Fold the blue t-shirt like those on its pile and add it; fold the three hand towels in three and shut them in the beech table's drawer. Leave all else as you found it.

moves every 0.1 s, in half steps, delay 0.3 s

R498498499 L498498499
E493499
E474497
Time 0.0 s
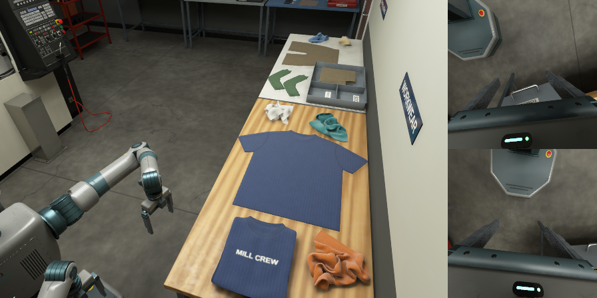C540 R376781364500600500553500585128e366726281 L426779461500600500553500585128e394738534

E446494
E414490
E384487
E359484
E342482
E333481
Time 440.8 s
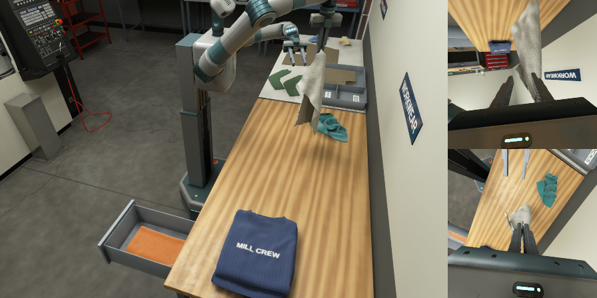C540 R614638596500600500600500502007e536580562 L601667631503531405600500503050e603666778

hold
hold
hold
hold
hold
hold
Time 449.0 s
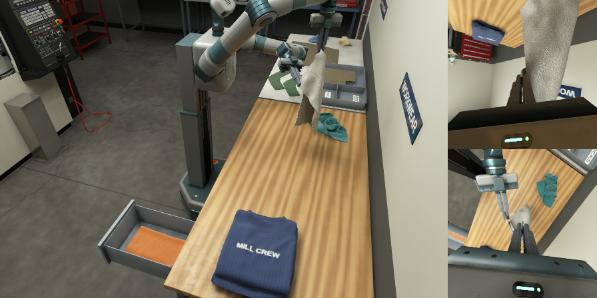C540 R614638596500600500600500502007e536580562 L596676589521531407593524528004e619685721

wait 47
R496498499500502500500 L497496503502500499500
R496498499500504500500 L498496507504500499500
R494498496500508500500 L498494513506500500500
R494500494500510500500e507514489 L500492519509502501500
R493502492500514500500e507518485 L500488525513504502500
R492502490500518500500e506518481 L504486530517506500500
R492502488500520500500 L505484534519506500500
R491502486500522500500 L504484537521506499500
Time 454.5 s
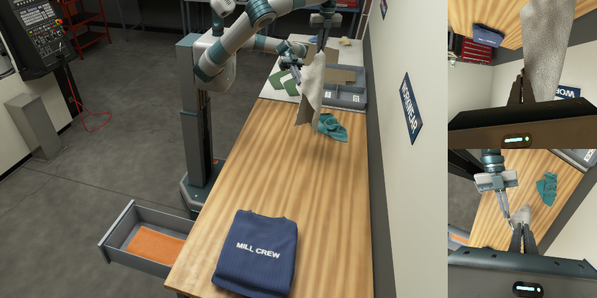C540 R614638595500600500600500498007e536580561 L596675591520534408593523529004e620682722

R489502487500522500500 L502484537521506499500
R490502489500522500500 L502482535521506499500
R492502488500522500500 L504482535520506502500
R492502488500522500500 L506482534520504502500
R494502487500522500500 L505484532522504501500
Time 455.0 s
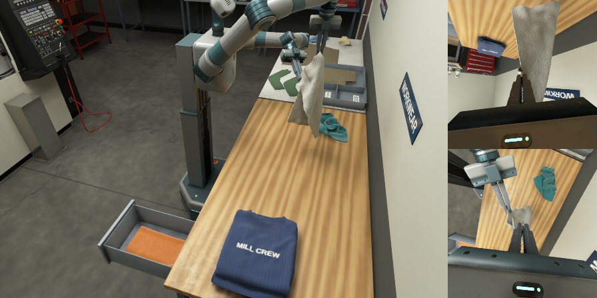C540 R613639593500600500599500483007e535582558 L598672599516547413594519528004e622669728

R492502488500522500500e500508489 L504482530521506499500
R492504488500522500500e504514486 L504482530521506499500
R492504488500522500500e505516483 L504482530521506499500
R494504489500522500500 L504482528521506499500
R492504490500522500500 L503480527519506500500e495454504
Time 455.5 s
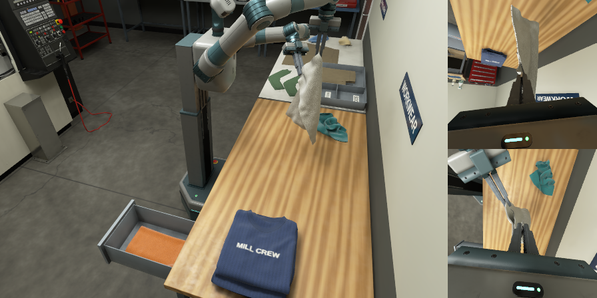C540 R611640590500600500595500468007e533581556 L599669605513559420595515527004e621657732

R492504490500522500500 L502480525520506502500e494452502
R492502490499520498500 L502480525520506502500e495458498
R492502490499520498500 L502480523522506501500
R494502489500520500500 L501480521521506499500
R494504489500520500500 L501480521523506498500
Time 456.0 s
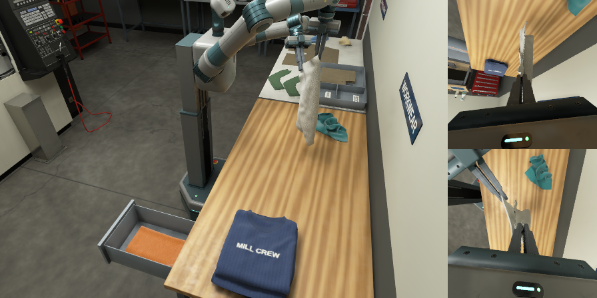C540 R611642588500600500589500454007e533582554 L601665611510570429596512524004e620646734

R495504491500520500500 L501480521523506498500
R493504492500518500500 L501480521523506500500
R493504492500518500500 L501478521523506500500
R495504491500516500500 L503478520525506500500
R495504491500516500500 L503478520525506500500
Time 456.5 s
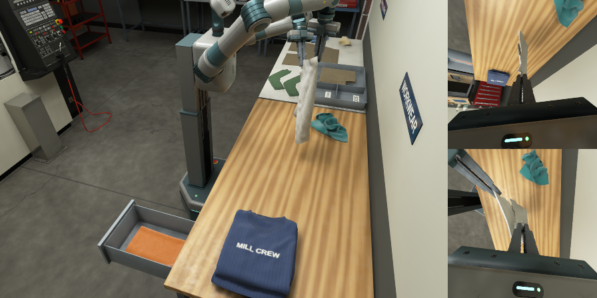C540 R610643586500600500580500440007e531582553 L602661616506581442597508521004e619636731

R495504491500516500500 L502478518525506500500
R495504491500516500500 L502478518525506500500
R495502491500518500500 L504476518525508500500
R495502491500518500500 L504476518525508500500
R495504491500518500500 L504474518525508500500
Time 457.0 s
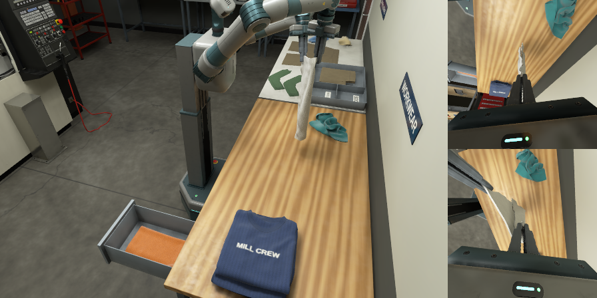C540 R609644584500600500573500432007e530582552 L602657620504589455598505518004e618629726

R495504493500516500500 L504476518525506500500
R495504493498516501500 L504476518525506500500
R495504493497516499500 L504476518525506498500
R495504493497516499500e500498506 L504474518525506498500e481454469
R497504492500516500500e501498504 L503472516525506500500e472442474
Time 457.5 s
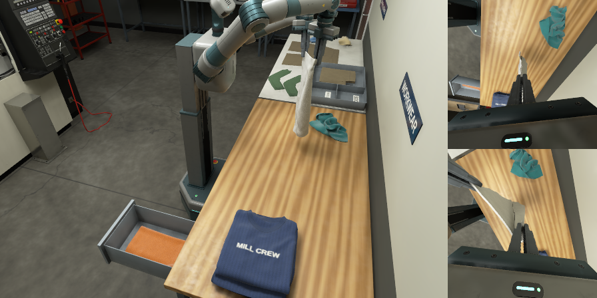C540 R609645582500600501565501424007e529581551 L604652623502596472599502513004e616622719

R497504492500516500500 L503472516525506500500e466432476
R497504492500516500500 L505474513523506500500e466436474
R497504492498514501500 L504476511521506499500e469446473
R497502492498512501500 L503480509519504500500e474460475
Re503496509 L503484508515504499500e478468480
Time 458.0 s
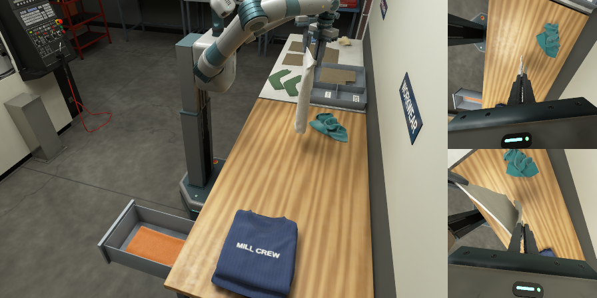C540 R609646581500600501555500416008e528580552 L605647626500599489600501509004e611611712

R499500496499504498500 L503490508e483476489
Le490484495
hold
R496498499498500501500
R497498499
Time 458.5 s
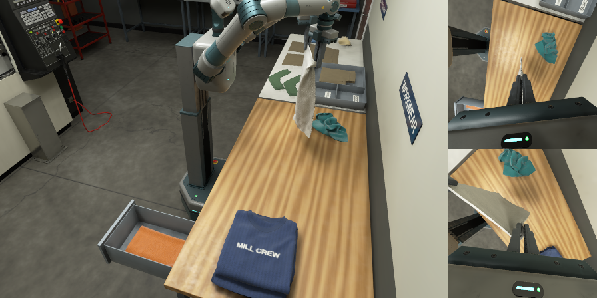C540 R609647580500600501549500413009e527580553 L606644627500600500600500506004e606602708

hold
hold
hold
L498498505
hold
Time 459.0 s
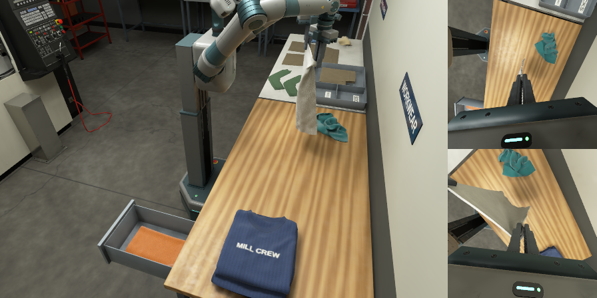C540 R609647580500600500548500412009e527579553 L606644627500600500600500506004e605600708

hold
hold
hold
hold
hold
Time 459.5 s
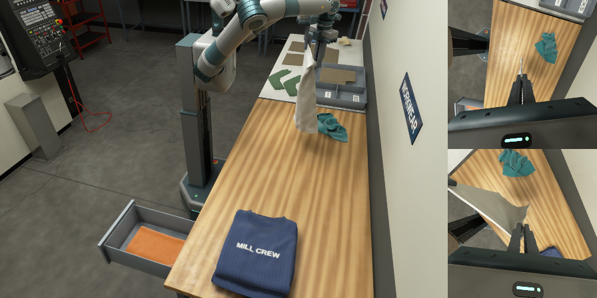C540 R609647580500600500548500412009e527579553 L606644627500600500600500506004e605600708

hold
hold
hold
hold
hold
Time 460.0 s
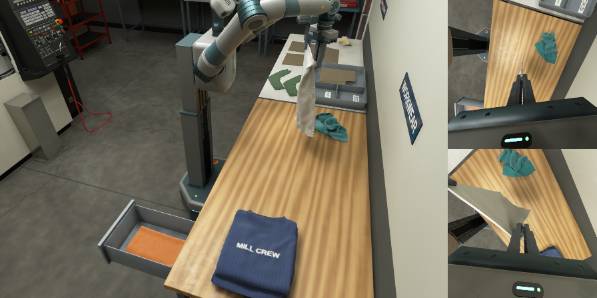C540 R609647580500600500548500412009e527579553 L606644627500600500600500506004e605600708

hold
hold
hold
hold
hold
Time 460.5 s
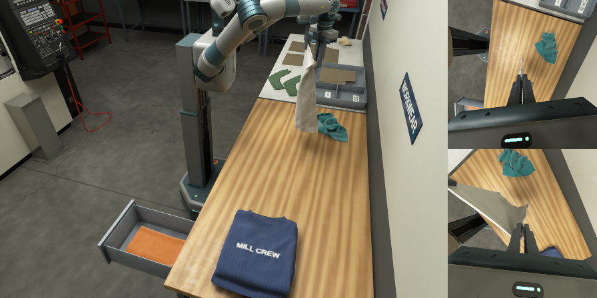C540 R609647580500600500548500412009e527579553 L606644627500600500600500506004e605600708

hold
hold
hold
hold
hold
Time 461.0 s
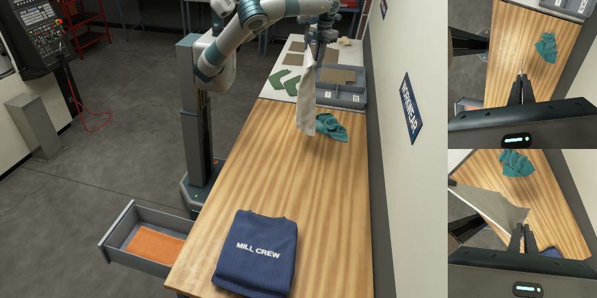C540 R609647580500600500548500412009e527579553 L606644627500600500600500506004e605600708

hold
hold
hold
hold
hold
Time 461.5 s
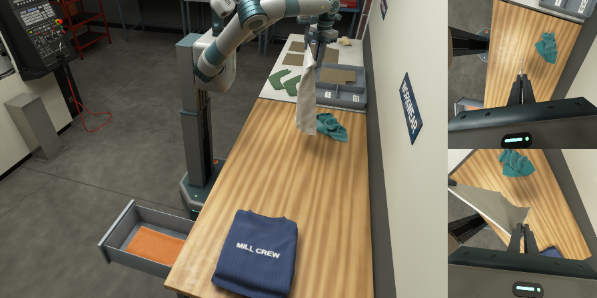C540 R609647580500600500548500412009e527579553 L606644627500600500600500506004e605600708

hold
hold
hold
hold
hold
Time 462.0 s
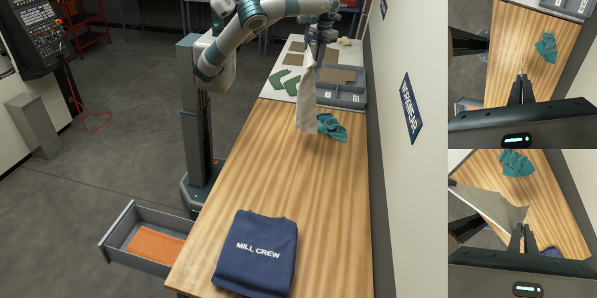C540 R609647580500600500548500412009e527579553 L606644627500600500600500506004e605600708

hold
hold
hold
hold
hold
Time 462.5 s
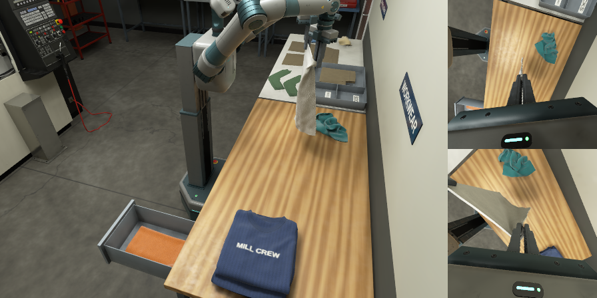C540 R609647580500600500548500412009e527579553 L606644627500600500600500506004e605600708

hold
hold
hold
hold
hold
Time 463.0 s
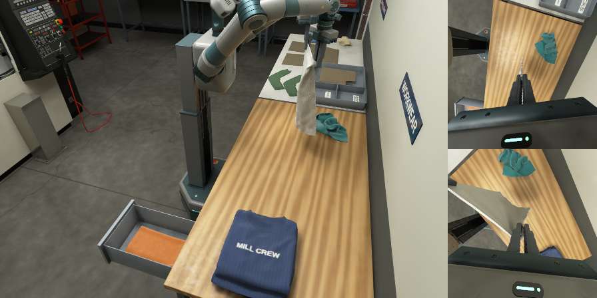C540 R609647580500600500548500412009e527579553 L606644627500600500600500506004e605600708

hold
hold
hold
hold
R496502501
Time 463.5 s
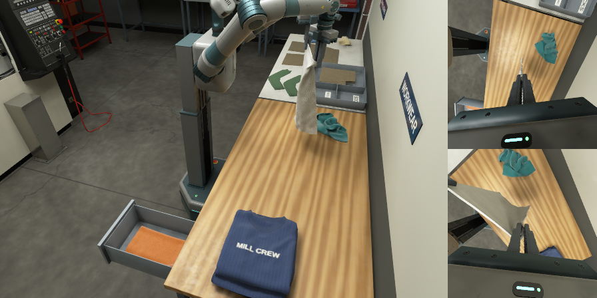C540 R609647580500600500548500412009e527579553 L606644627500600500600500506004e605600708

R496508506e508500510
R496518512e508496516
R496526520e508492523
R496532525498498501500e511492526
R495536529e512492528
R495538527e514492527
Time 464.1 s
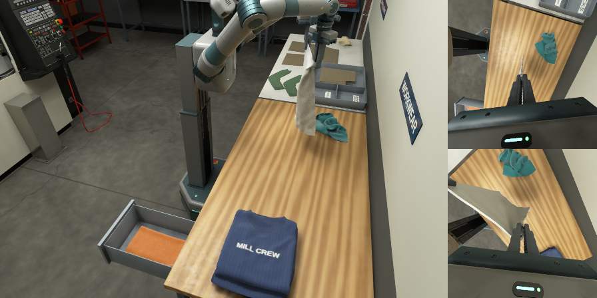C540 R609649581500600500548500412008e527579554 L606644627500600500600500506004e605601708

R497536527e513494525
R496536525e512494523
R495536523e514496523
R495534521e514498523
R495530517e513500519
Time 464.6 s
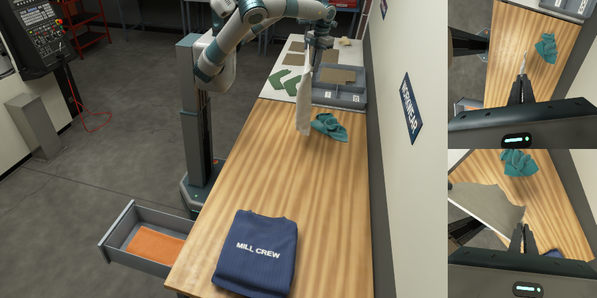C540 R608658587500600500549500413007e528576560 L606644627500600500600500506004e605600708

R496522512e512502515
R497516510500498500509e511502509
hold
hold
hold
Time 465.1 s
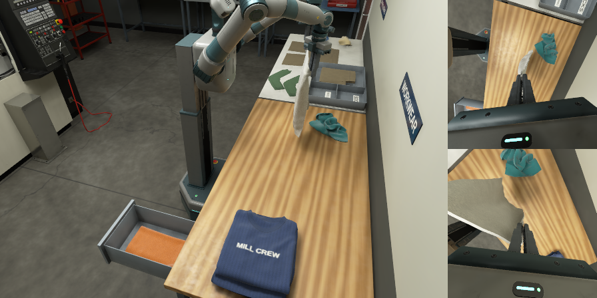C540 R608664590500600500549500413007e529575563 L606644627500600500600500506004e605601708

R498498501500500500514
hold
hold
hold
R496494501
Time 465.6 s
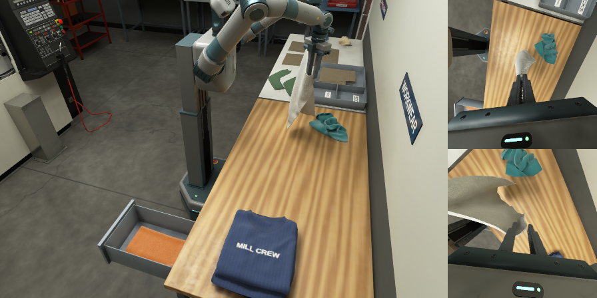C540 R608665590499600500550500413030e530575564 L606644627500600500600500506004e605600708

R498490501500498500500
R498484501500496500500e505510490
R500480500500494500500e507514483
R499476498500494500500e505514479
R500474494499492498500e506514481
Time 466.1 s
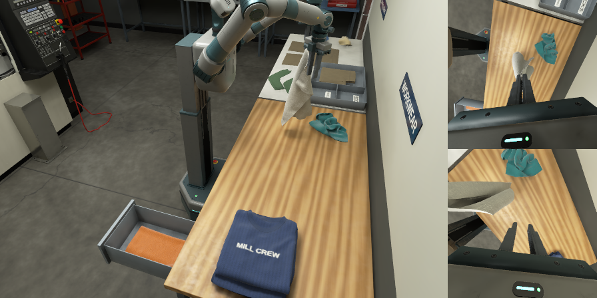C540 R608664590499600500550500413030e529575564 L606644627500600500600500506004e605600708

R498474494500492500503e505514479
R497474492500492500500e505516479
R499472492500492500500e507516478
R499474490500490500500e507518478
R498474488500486500500e509520476
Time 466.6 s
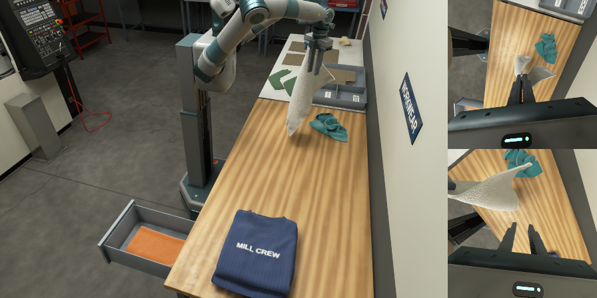C540 R608659589500600500555500416033e529576560 L606644627500600500600500506004e605600708

R497476484500478500500
R497474480500472500500
R495472474500466500500
R493472468500466500503
R493474467500464500500
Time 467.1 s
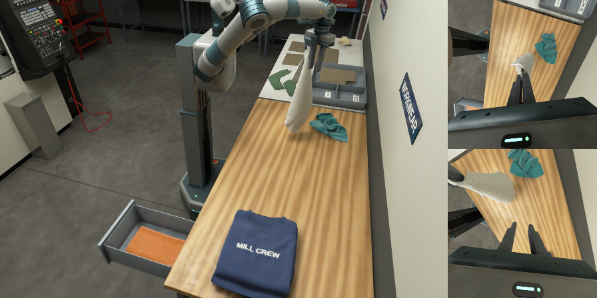C540 R608654586500600500563500422033e529579555 L606644627500600500600500506004e605600708

R491478463500466500500
R490482465500464500500
R490486465500464500500
R487490469500462500500
R488494470498460501503
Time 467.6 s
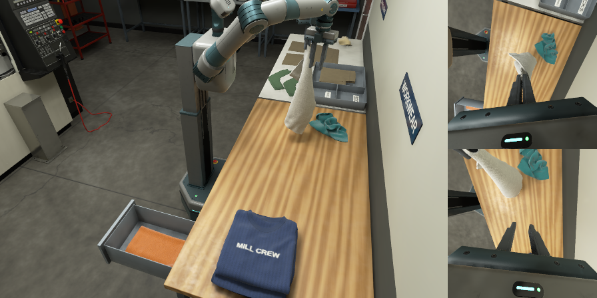C540 R607649578500600500582500443036e527583548 L606644627500600500600500506004e605600708

R486498473498460501500
R486500473500458500500
R488500472500458500500
R488498472500458500500
R488498472500458500500
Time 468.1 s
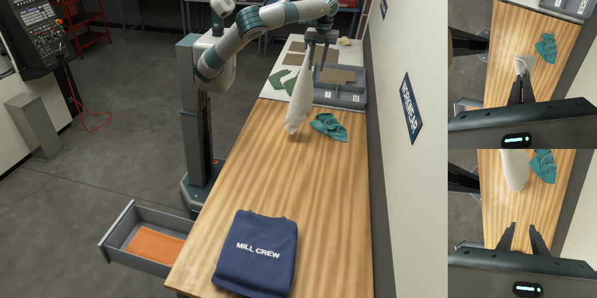C540 R605648572500600500595500469039e525586542 L606644627500600500600500506004e605600708

R486498473500458500500
R486498473500458500500
R486498473499458498503
R487498475500456500500
R487498475500456500500
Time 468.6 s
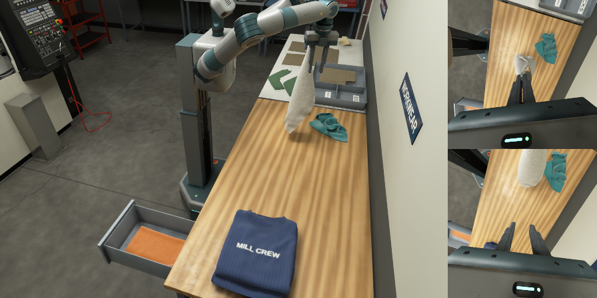C540 R603648565500600500600500500039e523591536 L606644627500600500600500506004e605600708

R487498475498458501500e497514486
R489498474498458501500e495514485
R487498475498458501500e495514485
R487498475500458500500e496518482
R488498477500458500500
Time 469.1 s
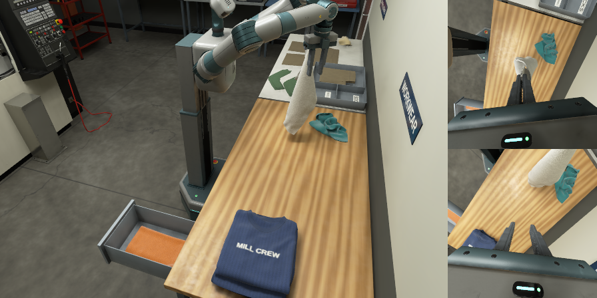C540 R601648560500600500596500528042e522594531 L606644627500600500600500506004e605600708

R488498477500460500500
R489498481500464500500
R490498484500470500500
R492498490500478500500
R494498494500486500500
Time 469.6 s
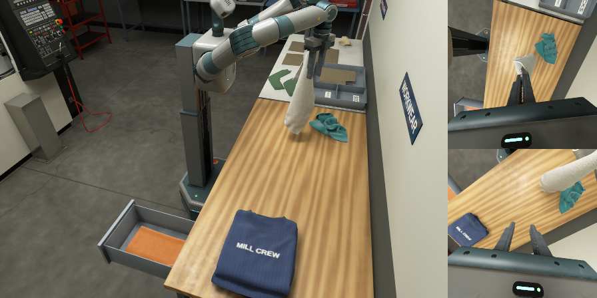C540 R599648554500600500583500556042e519597528 L606644627500600500600500506004e605601708

hold
hold
hold
hold
hold
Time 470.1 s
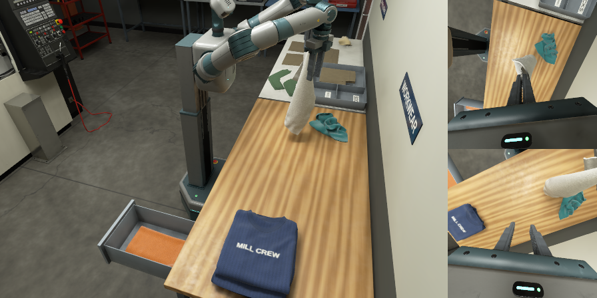C540 R598648552500600501575499566042e518599525 L606644627500600500600500506004e605600708

R499496504
R501496508
hold
hold
hold
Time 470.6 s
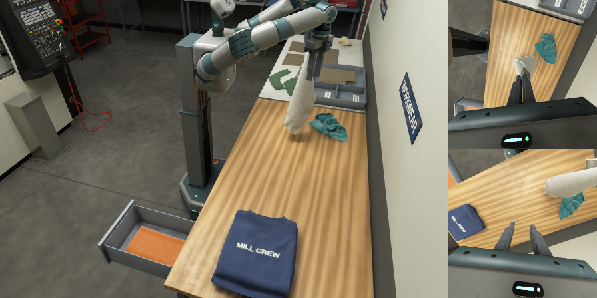C540 R598648552500600500575500566042e518599525 L606644627500600500600500506004e605600708

hold
hold
hold
hold
hold
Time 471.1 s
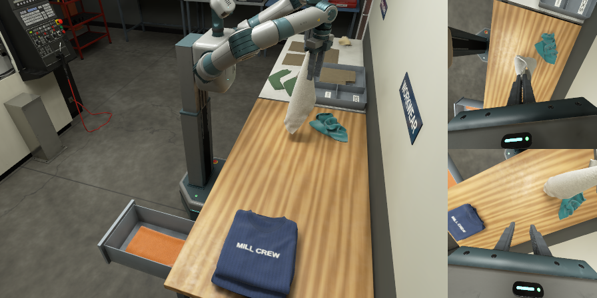C540 R598648552500600500575500566042e519599526 L606644627500600500600500506004e605600708

hold
hold
hold
hold
hold
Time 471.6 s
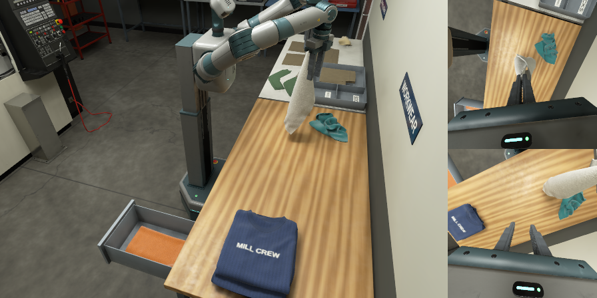C540 R598648552500600500575500566042e519599526 L606644627500600500600500506004e605600708

hold
hold
hold
hold
hold
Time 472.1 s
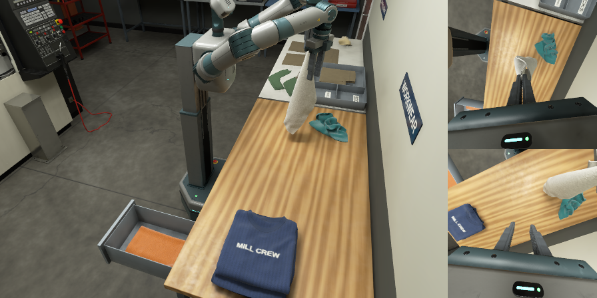C540 R598648552500600500575500566042e519599526 L606644627500600500600500506004e605600708

hold
hold
hold
hold
hold
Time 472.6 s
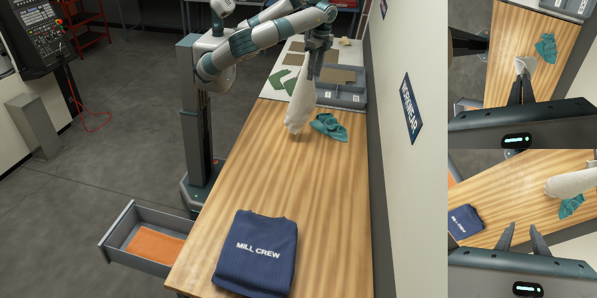C540 R598648552500600500575500566042e519599526 L606644627500600500600500506004e605600708

hold
hold
hold
hold
hold
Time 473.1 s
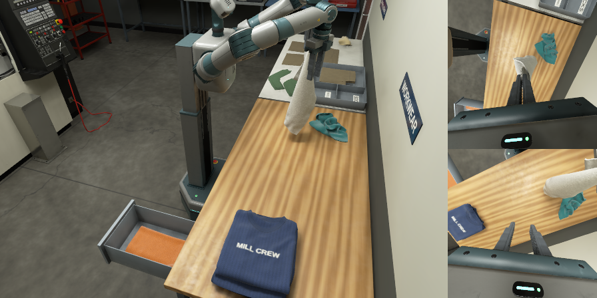C540 R598648552500600500575500566042e519599526 L606644627500600500600500506004e605600708

hold
hold
hold
hold
hold
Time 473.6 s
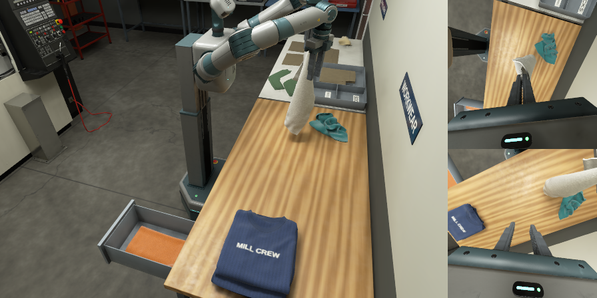C540 R598648552500600500575500566042e519599526 L606644627500600500600500506004e605600708

hold
hold
hold
hold
hold
hold
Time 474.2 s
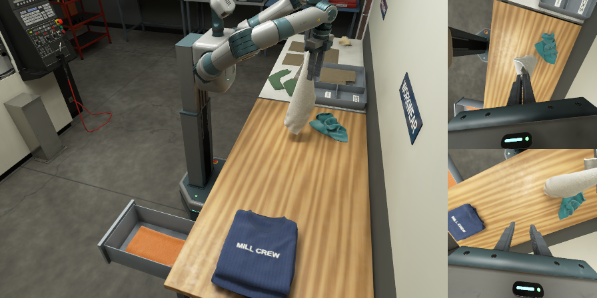C540 R598648552500600500575500566042e519599526 L606644627500600500600500506004e605600708

hold
hold
hold
hold
hold
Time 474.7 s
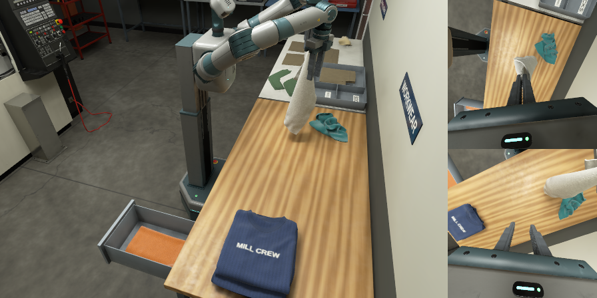C540 R598648552500600500575500566042e519599526 L606644627500600500600500506004e605600708

hold
hold
hold
hold
hold
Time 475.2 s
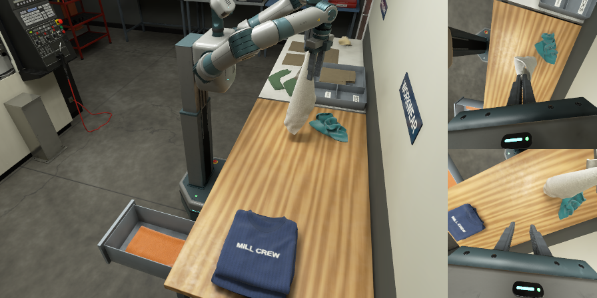C540 R598648552500600500575500566042e519599526 L606644627500600500600500506004e605600708

hold
hold
hold
hold
hold
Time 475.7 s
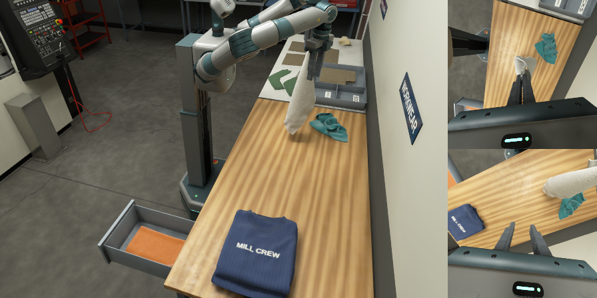C540 R598648552500600500575500566042e519599526 L606644627500600500600500506004e605600708

hold
hold
hold
hold
R497498503497498499500 L499498503502502499500
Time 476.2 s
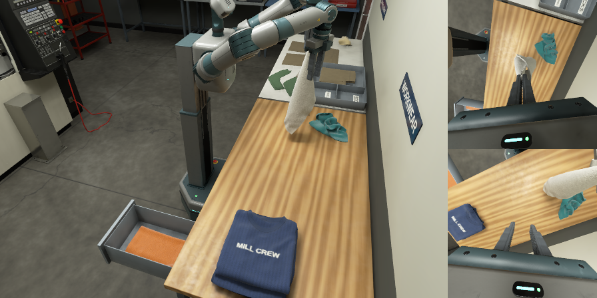C540 R598648552500600500575500566042e519599526 L606644627500600500600500506004e605600708

R496498501497496499500 L501498502502506499500e494490494
R496500499497492497500 L503496501504510499500e488484489
R495502498498490494500 L504494501506514498500e484478484
R493504498497486492500 L504492501509520497500e481476475
R494504496497484491500 L508492497513526495500e477472470
R494506494494480489500 L509492497514528493500e471468466
R494506494494480489500 L511492496514530493500e469468464
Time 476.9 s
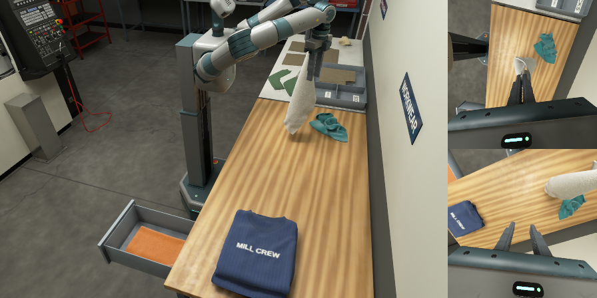C540 R598648552503600499571499570042e517599524 L607643627501600504600499498004e602597706

R494506496494480489500 L511492496514530493500e467468465
R492506496494480489500 L512492498513530495500e469472464
R493508498494480489500 L511492496513530495500e474480462
R495508498494478489500 L514492497515530495500e474482462
R495508498494480489500 L513492495514530493500e474482460
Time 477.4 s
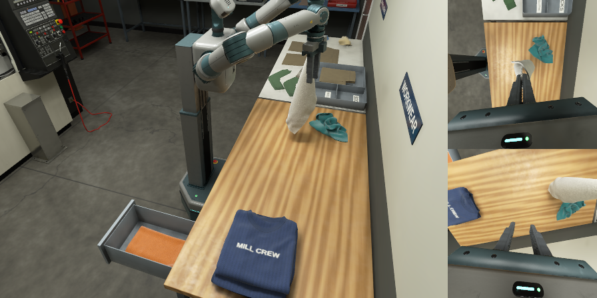C540 R597650550510599496562497579042e513601521 L609642625506599513598496479004e597591701

R497508497494480489500 L513492495514530493500e476486462
R495510498496480489500 L511492494514532493500e475486464
R494508500496480489500 L511494496515532495500e475486464
R494510500496480489500 L511494494515530495500e475488464
R494510500494478489500 L513494494515530495500e476488466
